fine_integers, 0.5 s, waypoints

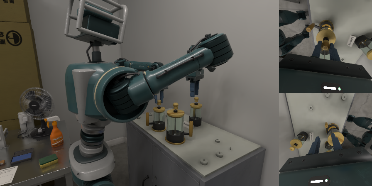R 486 -108 282, 0 0 -100, -93 -36 0, 37. L 421 113 197, -3 -11 -99, 98 -19 -1, 26. Base. Camera -146 -695 487, 46 86 -23, 88 -48 -2
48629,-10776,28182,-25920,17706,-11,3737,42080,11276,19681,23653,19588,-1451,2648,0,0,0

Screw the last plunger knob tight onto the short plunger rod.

48674,-10754,28158,-25926,17708,-6,3737,42419,11087,19513,29967,4204,-568,32,-12,-3,0
